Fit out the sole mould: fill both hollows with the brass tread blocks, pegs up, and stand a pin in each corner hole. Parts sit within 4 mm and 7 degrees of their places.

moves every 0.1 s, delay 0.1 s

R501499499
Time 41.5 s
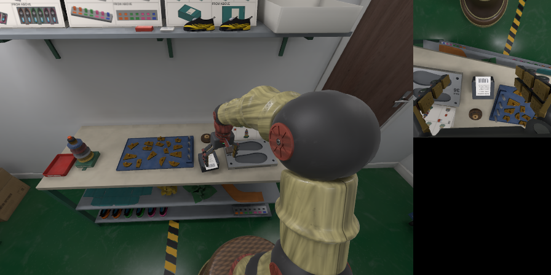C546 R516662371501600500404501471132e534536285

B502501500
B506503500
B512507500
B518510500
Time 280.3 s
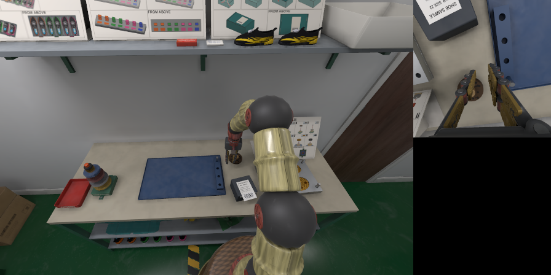C546 R535708407501600499400501509027e538565330

R459510530
R466512524
R476509517
R489504508
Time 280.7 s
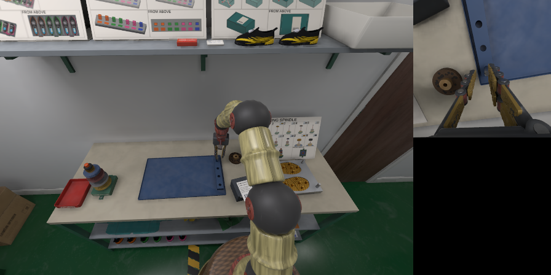C546 R520712418501600499400501509028e530574337

hold
hold
R501498499
hold
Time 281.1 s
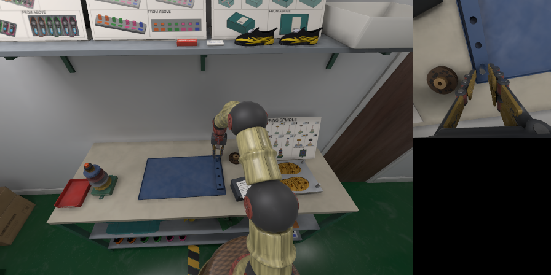C546 R518713419500600499400500509027e529576339

hold
R500503500
R500508500
R500515499
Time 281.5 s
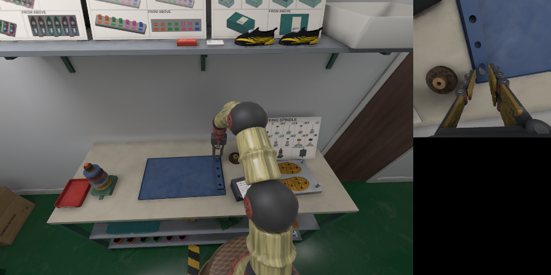C546 R518714420500600499400500509028e529576340

R500519499
R500516499
R500509500501500500481
R501503499
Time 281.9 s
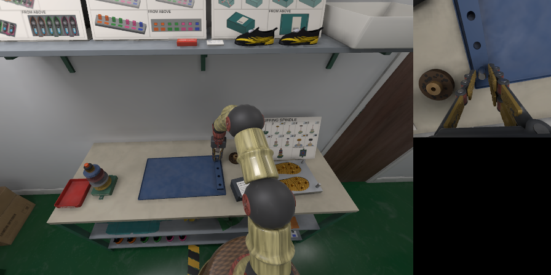C546 R518721420500600499400500509027e528580342

hold
hold
R500499499
hold
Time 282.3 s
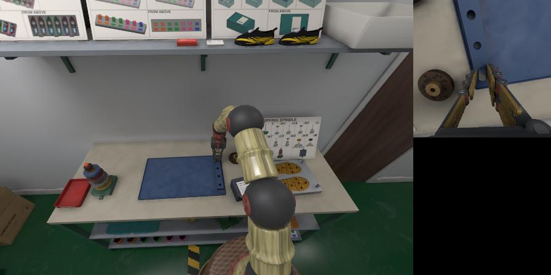C546 R518722420500600500400500509020e528581343

R500498499
R500491499
R500482499
R502469499500500500504
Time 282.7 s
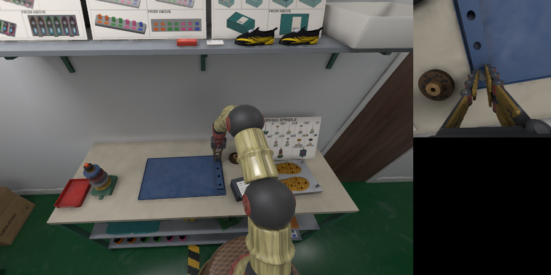C546 R518721419500600500400500509014e528580342

R507461497
R519457495
R532460492
R542468490
